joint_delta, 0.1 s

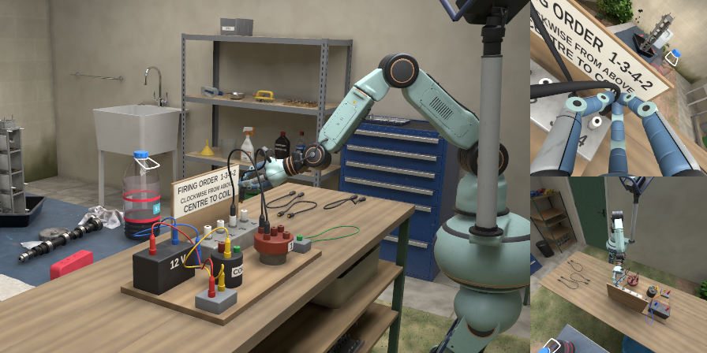R joints -32 38 104 -148 36 -113, 638 325 1043, 89 22 -41, 25 -97 2, 0, tips 0 -15 147, 5 1 149, -5 1 148. Torso joints 311. Base. Camera -277 1820 1491, 48 -85 -24, -87 -50 3

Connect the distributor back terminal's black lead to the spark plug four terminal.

R503495487523461474551t500532478i460478458m540479458 B500500500
